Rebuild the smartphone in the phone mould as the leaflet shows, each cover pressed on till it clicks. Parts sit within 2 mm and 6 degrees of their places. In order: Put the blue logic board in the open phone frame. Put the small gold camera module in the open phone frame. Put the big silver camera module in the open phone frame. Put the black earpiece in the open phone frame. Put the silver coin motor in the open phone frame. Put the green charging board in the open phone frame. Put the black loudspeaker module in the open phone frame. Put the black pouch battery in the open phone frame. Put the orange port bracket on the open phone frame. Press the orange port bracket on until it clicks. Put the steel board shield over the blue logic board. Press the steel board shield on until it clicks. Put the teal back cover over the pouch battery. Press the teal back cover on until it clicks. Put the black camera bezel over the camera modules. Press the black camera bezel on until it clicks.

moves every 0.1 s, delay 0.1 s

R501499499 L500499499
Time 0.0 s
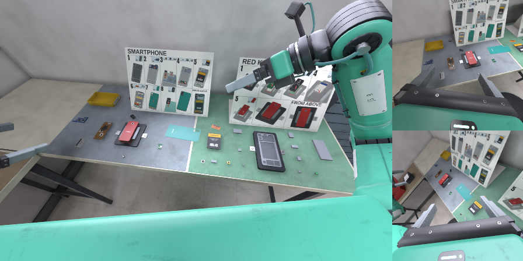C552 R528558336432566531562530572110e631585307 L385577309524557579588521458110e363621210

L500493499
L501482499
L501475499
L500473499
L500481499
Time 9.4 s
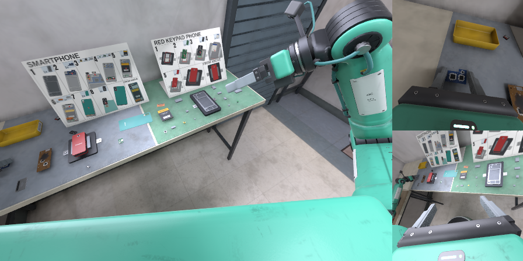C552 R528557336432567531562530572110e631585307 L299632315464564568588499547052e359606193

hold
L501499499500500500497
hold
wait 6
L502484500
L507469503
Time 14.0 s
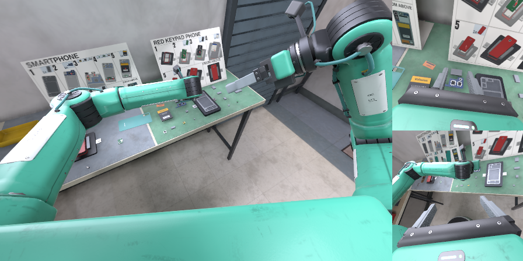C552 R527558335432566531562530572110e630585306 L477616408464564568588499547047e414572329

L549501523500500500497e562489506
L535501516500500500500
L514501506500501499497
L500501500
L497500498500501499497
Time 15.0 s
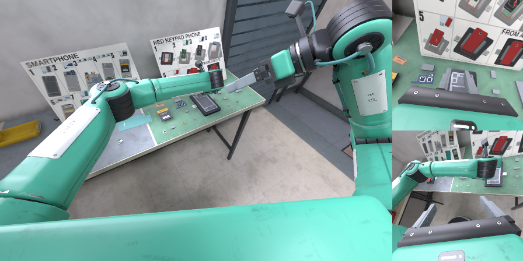C552 R527558335432566531562530572110e630585306 L497616418465564568588499547029e438568332

L499499499500500500497
hold
L499499499500500500497
hold
L499499499500500500497
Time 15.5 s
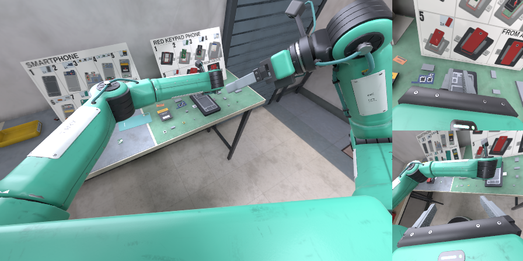C552 R527558335432566531562530572110e630585306 L496616418465564568588499547023e438568332

hold
L499499498500500500497
hold
L499498499500500500497
hold
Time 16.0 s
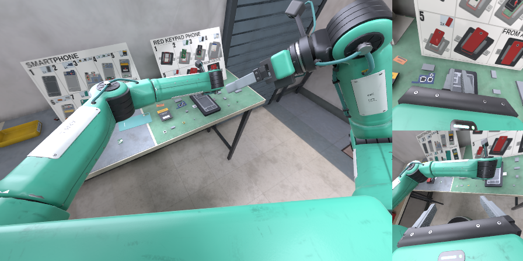C552 R527558335432566531562530572110e630585306 L496616418464564568588499547017e438568332

L499499499501500500497
hold
L499499499500500500497
hold
L496498496500500499540
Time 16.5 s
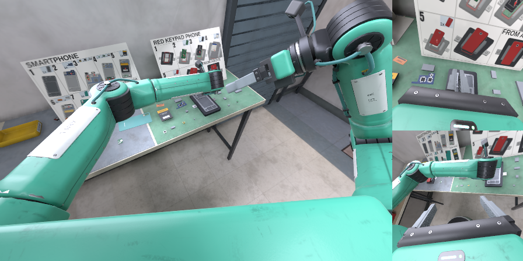C552 R527558335432566531562530572110e630585306 L496616418464564568588499547005e438568332

L486498491500499500540
L475499486500498500540
L468500481500497500527
L465503478499496500500
L468510479499496500500
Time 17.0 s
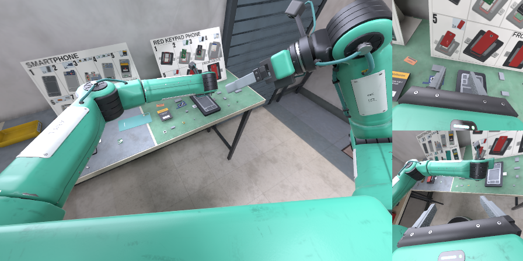C552 R527557335432566531562530572110e630585306 L486616411462564567587499550064e424568331

L475516484500497500500
L486517491500498501500
L495514497
L499507499500499500500
hold
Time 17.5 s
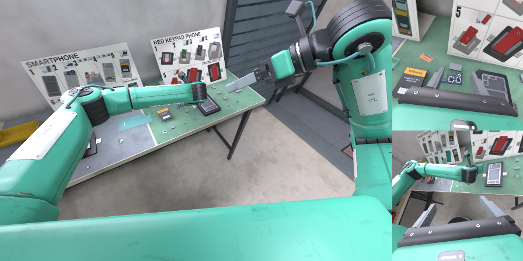C552 R527557335432566531562530572110e630585306 L477624406459564565585500553064e418572330

hold
L499499498
hold
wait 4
L498499499
hold
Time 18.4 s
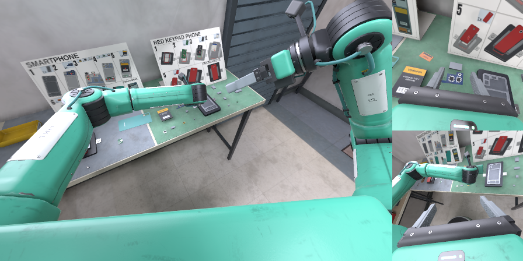C552 R527558335432566531562530572110e630585306 L477624406459564565584500553064e418572330

hold
hold
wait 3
L498506499500499500500
L497512500
L497516501500499500500
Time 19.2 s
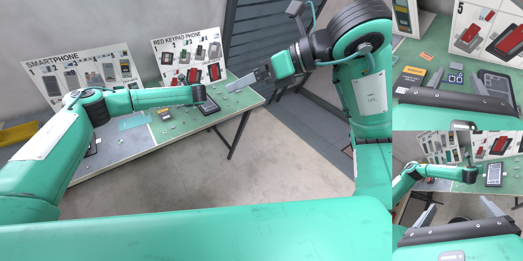C552 R527557335432566531562530572110e630585306 L476626406458564565584500554064e418573330

L498516500500499500500
L499512499
L499507499
hold
L499501499
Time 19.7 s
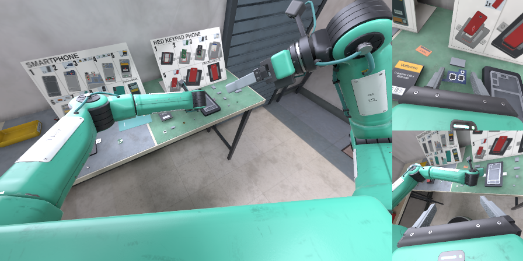C552 R527558335432566531562530572110e630585306 L476633407458564564584500555064e420577329

hold
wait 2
L499499499500500500497
hold
L499499499500500500497
hold
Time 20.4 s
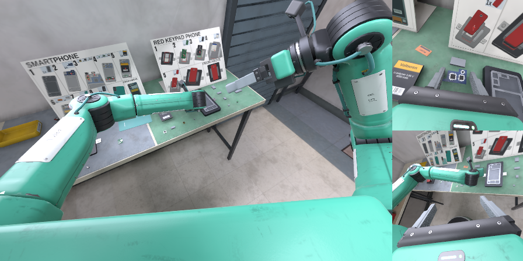C552 R527558335432566531562530572110e630585306 L476634407458564564584500555059e420577329

L499499499500500500497
hold
L499498499500500500497
hold
L499499499500500500497
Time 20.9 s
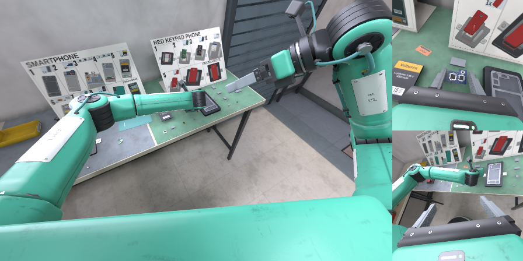C552 R527558335432566531562530572110e630585306 L476633407457564564584501555053e420577329

hold
L499499499500500500497
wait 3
L501484499
L504469501500501500500
L515463508500502500500
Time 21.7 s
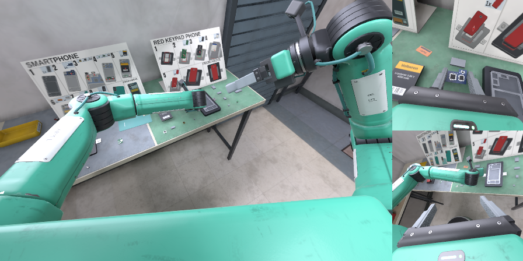C552 R527558335432566531562530572110e630585306 L476631407457564564584501555049e420576329

L529467515500503500500
L541476521500504500500
L546487524500504500500
L545498524500503499500
L540507521500503499500
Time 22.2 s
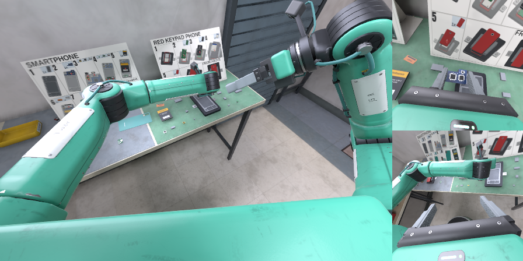C552 R527558335432566531562530572110e630585306 L493617416461565566587501550049e436569332

L526514512501503500500
L511517504501502500500
L501512501
hold
hold
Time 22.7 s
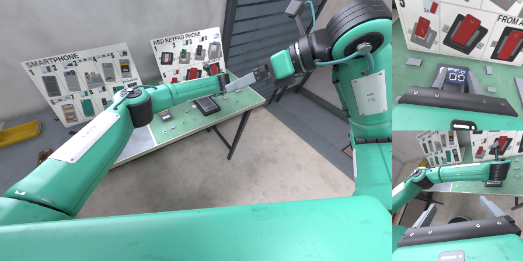C552 R527558335432566531562530572110e630585306 L505624423463565567588501547049e453573330

hold
hold
hold
hold
L498503499
L497507499
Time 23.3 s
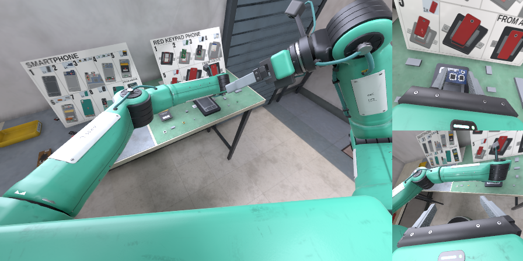C552 R527558335432566531562530572110e630585306 L505624423464565567588501547049e452573330

L496509499500499500500
L496509499
L497507499
L498504499
L498502499
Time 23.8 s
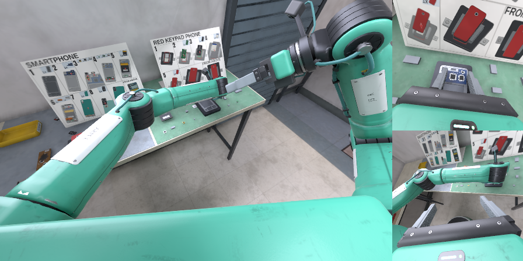C552 R527558335432566531562530572110e630585306 L504629423463565566588501548049e453575329

L499500499
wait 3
L499499499
L499498499
L498498499500499500500
L498499499
hold
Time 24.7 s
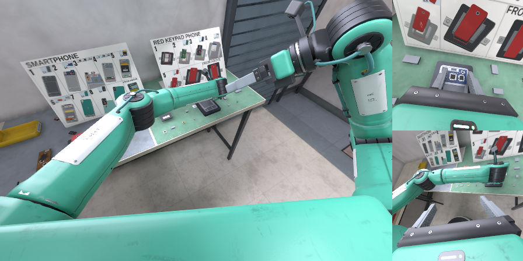C552 R527558335432566531562530572110e630585306 L503629423463565566587501549049e453576329

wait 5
L499498500500501500500
hold
L499499499
hold
hold
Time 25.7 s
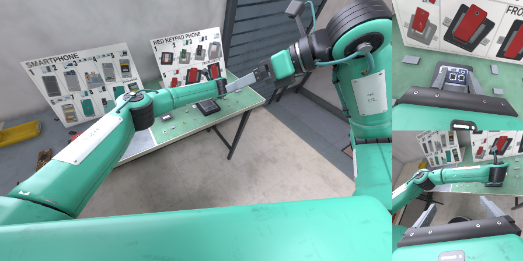C552 R527557335432566531562530572110e630585306 L503629423463565567588501548049e453576329

hold
hold
hold
L500499498
L500498498500499500500
L500499498
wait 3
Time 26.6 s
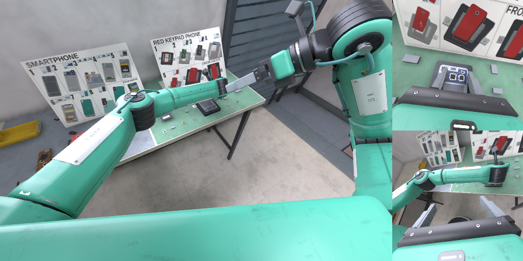C552 R527558335432566531562530572110e630585306 L504629423462565566587501549049e454576329

hold
hold
hold
L498500499500500500507
hold
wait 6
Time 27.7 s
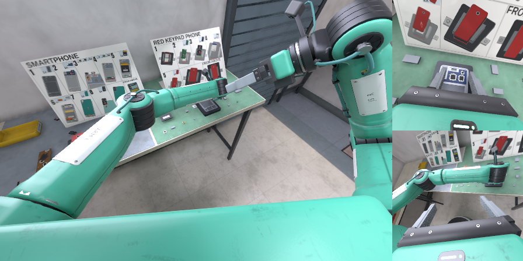C552 R527558335432566531562530572110e630585306 L503629423462565566587501549056e454576329

hold
hold
hold
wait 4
L499499499
hold
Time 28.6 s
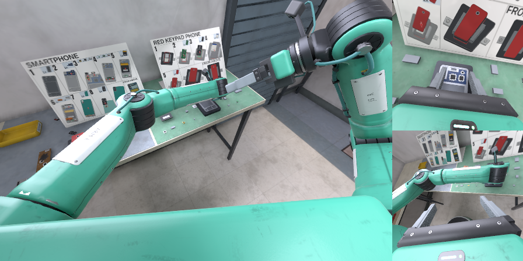C552 R527558335432566531562530572110e630585306 L503629423462565566587501549056e453576329

hold
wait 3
L499488497500505500497
L499478495501511500500
L495477491501515500497
L493483485500518500500
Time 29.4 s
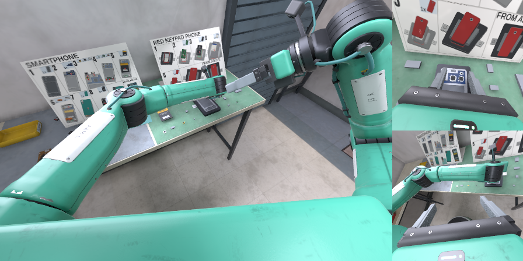C552 R527558335432566531562530572110e630585306 L503624422470564571592501539051e447573330

L491487481501519500497
L490492478501519500500e453491499
L490495476500519500497
L490496475500519500500
L489498474500519500497
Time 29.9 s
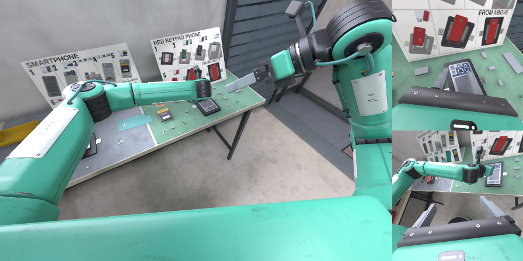C552 R527558335432566531562530572110e630585306 L499619411496563578600501504045e421568331

L489499474501519499500
L489499474501519499497
L489499474500519500500e462493487
L489498473500519500497e464492486
L490498473500519499500e466492485
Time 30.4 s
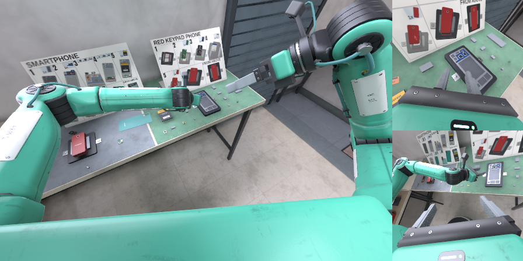C552 R528558335432566531562530572110e630585306 L494618398524562575595501469036e399566325

L489499473500519499497
L489499473501519499500
L489499473501519499497
L489501473500519499500
L489502473500519499497e479480486
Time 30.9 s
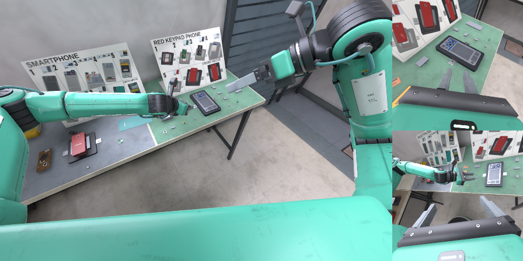C552 R528558335432566531562530572110e631585306 L488618382551560561576500435030e378560314

L490504474500519499500
L491507476500519500500
L492511479500517500500
L495515486500514499500
L497517493499510499500
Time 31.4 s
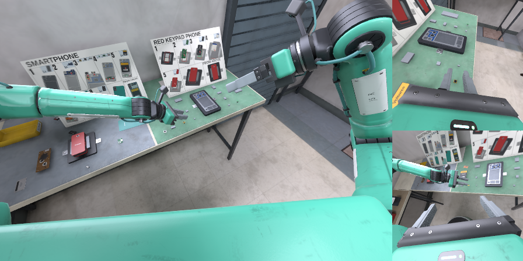C552 R528557335432566531562530572110e630585307 L484622371568559543554501416027e373550310

L499511497499505500497
hold
hold
hold
hold
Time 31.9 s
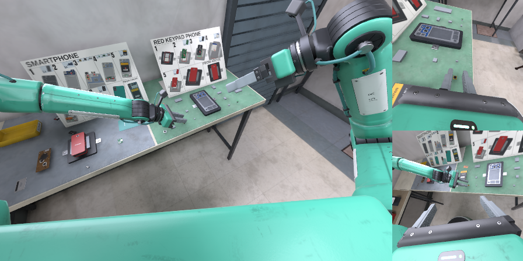C552 R528557335432566531562530572110e630585307 L484626370571559538548500412024e376544312

hold
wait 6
L501505501501500500500
L502511503
L502515502
L502514501
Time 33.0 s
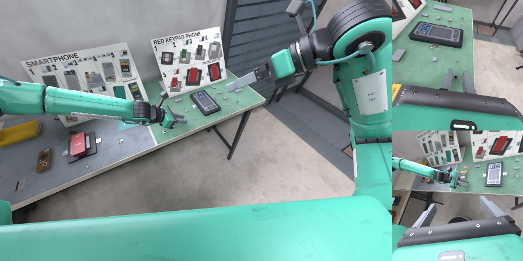C552 R528557335432566531562530572110e630585307 L484628371571559539548500412024e376548313

L500512499
L499508499
L500504499500499500500
hold
hold
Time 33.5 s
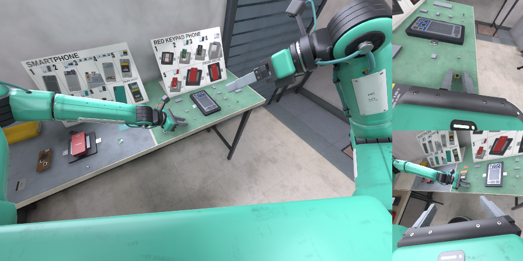C552 R528557335432566531562530572110e630585307 L485633372571559539548500412024e376554313

hold
hold
L498498499
L497493499
L498492499
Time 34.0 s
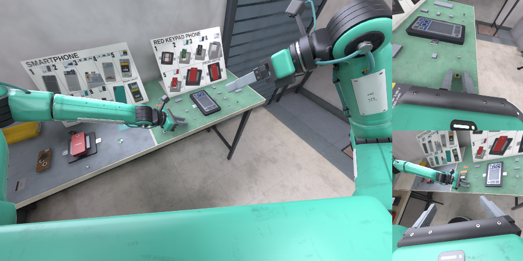C552 R528557336432567531562530572110e630585306 L484632372571559539548500413024e375552312

hold
hold
hold
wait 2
L500498499501500500497
hold
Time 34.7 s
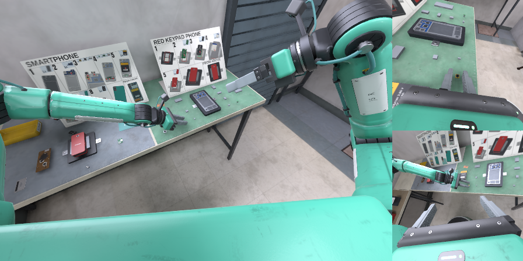C552 R528557335432566531562530572110e630585306 L484631372570559539548500413024e375551312

L500499498500500500500
L500500498500500500497
hold
L500499499500500500497
L500499499
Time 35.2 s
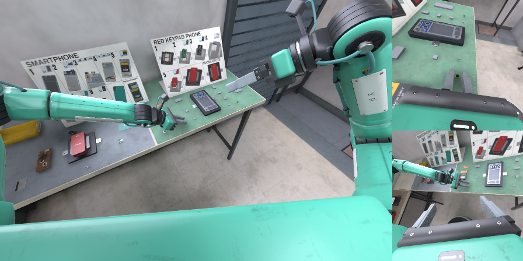C552 R528557335432566531562530572110e630585306 L484631371570559540548501413015e375552312

L500499499500500500497
hold
L500499499500500500497
hold
hold
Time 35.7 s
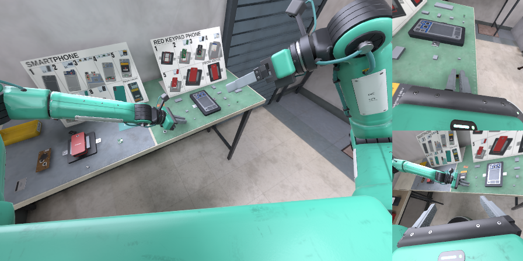C552 R528557335432566531562530572110e630585307 L484631372570559539548501413009e375551312

hold
hold
L500488500
L502476503
L511472513
L519476525
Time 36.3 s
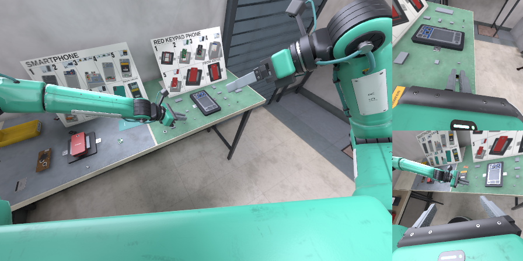C552 R528557335432567531562530572110e631585307 L485624373570559539548500413010e376546313

L525484534
L527492537e563466524
L526498538e565477521
L523501540e564487518
L517505543e555501515
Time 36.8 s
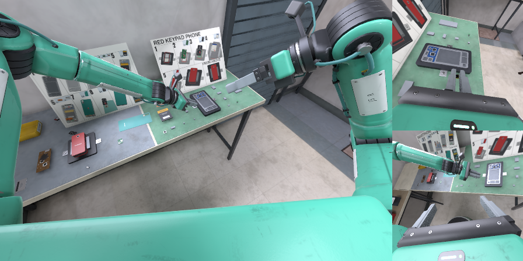C552 R527558335432566531562530572110e630585306 L499619393571559539548500412010e404526323

L509508543e542514513
L498513540e526525511
L491515536e513532510
L488514526e505529507
L489510516e503522505
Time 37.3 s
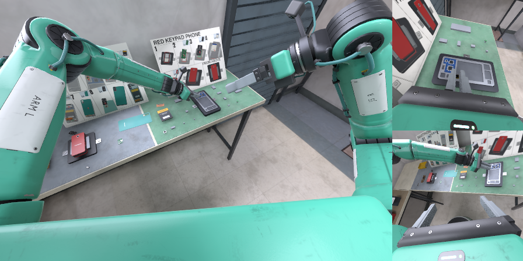C552 R527558335432566531562530572110e630585306 L501625414571559539548500412010e424534329

L494505507e501513502
Le502506501
hold
hold
hold
hold
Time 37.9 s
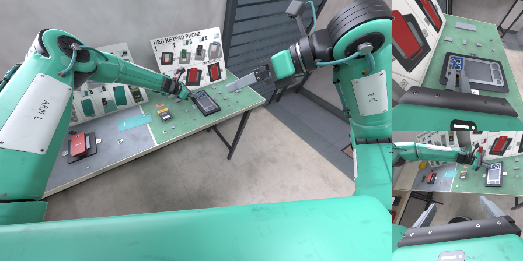C552 R527557335432566531562530572110e630585306 L499627418571559539548501412010e424538330

hold
L502502500499501501500
L505505500498501501500
L505507500498501500500
L502506500
hold
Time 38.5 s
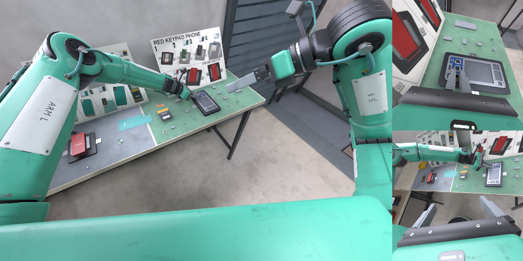C552 R527557335432566531562530572110e630585306 L500629418571560537547499412010e427540331

hold
L500505498
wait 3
L500504497
hold
L501505497
hold
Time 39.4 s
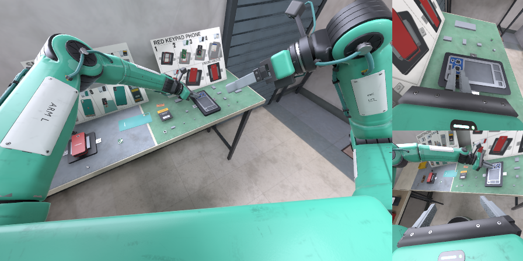C552 R527557335432566531562530572110e630585306 L500629419571560538547499412010e427541331

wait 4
L501504496
L501504496499499500500
hold
L501505496
hold
hold
hold
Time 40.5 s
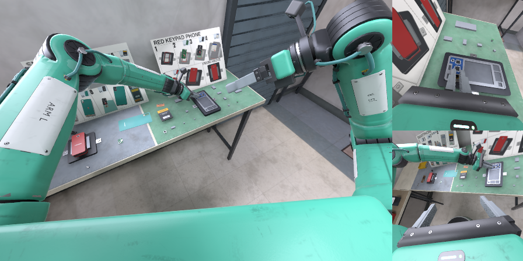C552 R527557335432566531562530572110e630585306 L501629418571559539548499412010e426541331

hold
hold
L500505496499501501506
hold
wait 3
L499505498
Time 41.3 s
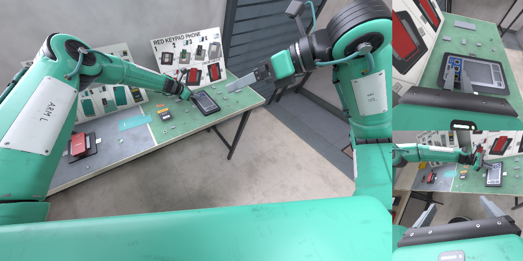C552 R527557335432566531562530572110e630585306 L501629418571560538548499412016e426541331

hold
hold
L499502498e502504501
L499499498e501501500
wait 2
L499499498
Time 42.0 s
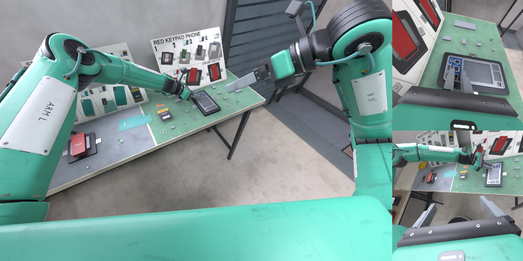C552 R527558335432566531562530572110e630585306 L501629418570560537548499412016e426540331

hold
L499499499500500500497
hold
hold
L499499499500500500497
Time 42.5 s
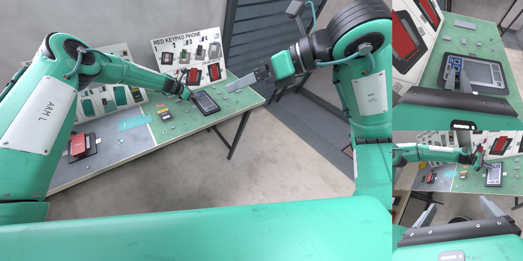C552 R527558335432566531562530572110e630585306 L501629418570561537548499412013e426540331

hold
L499499498500500499497
hold
L499499499
hold
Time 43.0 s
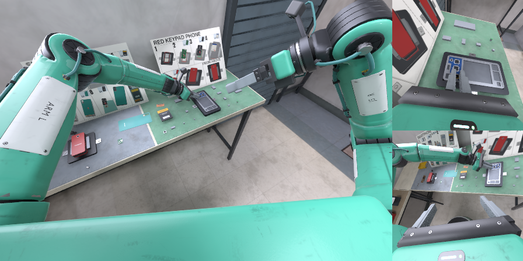C552 R527558335432566531562530572110e630585306 L501629417571560537548498412009e426540331

hold
hold
L498498499
L497498500500499500500
L497499500
hold
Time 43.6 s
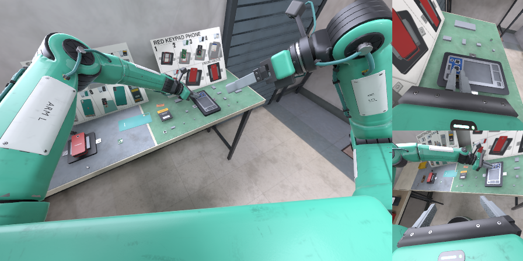C552 R527558335432566531562530572110e630585306 L500628418571560537548498412009e426540331

hold
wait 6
L499499499500500500507
hold
hold
hold
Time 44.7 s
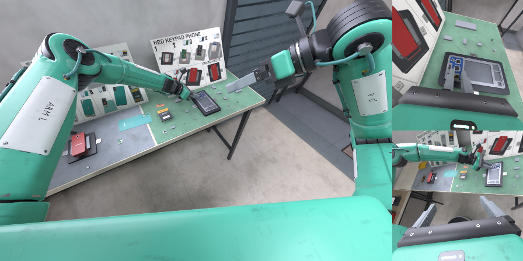C552 R527558335432566531562530572110e630585306 L500629418570560538548498412016e426540331

hold
hold
hold
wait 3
L498498500
L498498501
